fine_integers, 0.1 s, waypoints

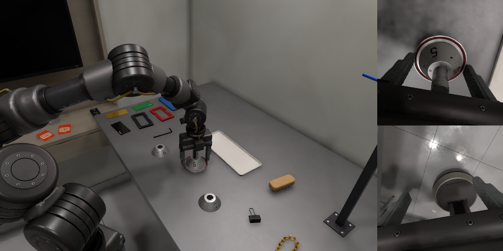R 524 68 184, 0 0 -100, 0 -100 0, 110. L 484 613 31, 0 0 -100, 75 66 0, 88. Camera 745 -49 674, -33 76 -56, 92 40 0
52354,6755,18428,31411,-5,-5,11000,48395,61283,3137,12999,28570,5,8767

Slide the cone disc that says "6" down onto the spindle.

52272,6751,18456,31408,-15,-4,11000,48186,61283,7429,13089,28590,37,8767
